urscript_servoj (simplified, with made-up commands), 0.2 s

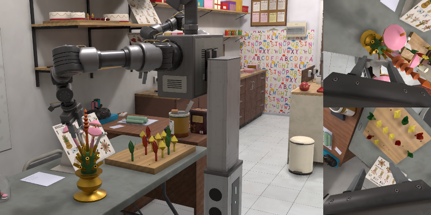R joints 127 39 -128 116 -70 0 -69, 536 -343 500, 29 -16 -94, -71 62 -32, 68. L joints 94 64 -111 112 -55 8 -35, 454 345 343, 5 -38 -92, 12 -92 38, 57. Torso joints 933. Base. Camera -700 1616 769, 48 -86 -19, -87 -49 -2
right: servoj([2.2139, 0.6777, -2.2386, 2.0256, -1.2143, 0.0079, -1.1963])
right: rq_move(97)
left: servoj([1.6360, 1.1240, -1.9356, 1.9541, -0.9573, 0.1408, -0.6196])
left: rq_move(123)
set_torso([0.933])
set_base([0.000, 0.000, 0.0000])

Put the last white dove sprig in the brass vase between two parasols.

left: servoj([1.6230, 1.1153, -1.9360, 1.9481, -0.9471, 0.1328, -0.6199])
left: rq_move(145)
set_base([0.000, 0.000, 0.0001])
